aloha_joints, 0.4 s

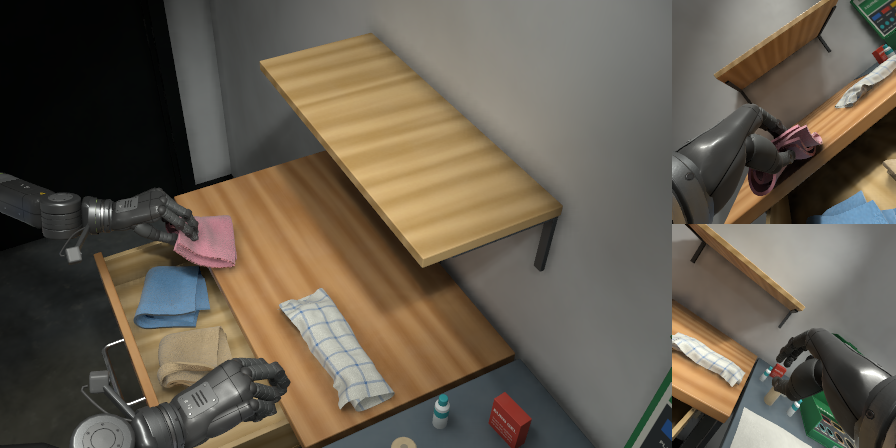R joints 89 97 -86 128 11 -25 80, 509 -374 961, 67 8 -74, 74 8 67, 22, tips 15 28 124, 23 66 125, 6 66 125, -10 40 66, -22 39 60. L joints 39 44 -54 123 -20 -46 68, 540 96 835, 68 -24 -69, -65 23 -72, 8, tips 16 -32 125, 25 -56 127, 9 -56 127, -10 -42 56, -22 -42 51. Torso joints 189. Base. Camera 348 -911 1771, 32 66 -68, 89 -45 -1
[0.674, 0.761, -0.937, 2.147, -0.340, -0.796, 1.191, 0.09, 0.016, -0.032, 0.125, 0.025, -0.056, 0.127, 0.009, -0.056, 0.127, -0.010, -0.042, 0.056, -0.022, -0.042, 0.051, 1.550, 1.689, -1.502, 2.228, 0.195, -0.431, 1.390, 0.23, 0.015, 0.028, 0.124, 0.023, 0.066, 0.125, 0.006, 0.066, 0.125, -0.010, 0.040, 0.066, -0.022, 0.039, 0.060, 0.189, 0.000, 0.000, 0.000]

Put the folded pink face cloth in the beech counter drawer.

[0.746, 0.780, -0.987, 2.159, -0.224, -0.690, 1.132, 0.00, 0.017, -0.053, 0.118, 0.021, -0.042, 0.121, 0.006, -0.042, 0.121, -0.010, -0.044, 0.056, -0.021, -0.041, 0.051, 1.550, 1.689, -1.502, 2.228, 0.195, -0.431, 1.390, 0.23, 0.015, 0.028, 0.124, 0.023, 0.065, 0.125, 0.006, 0.066, 0.125, -0.010, 0.040, 0.066, -0.021, 0.039, 0.059, 0.189, 0.000, 0.000, 0.000]
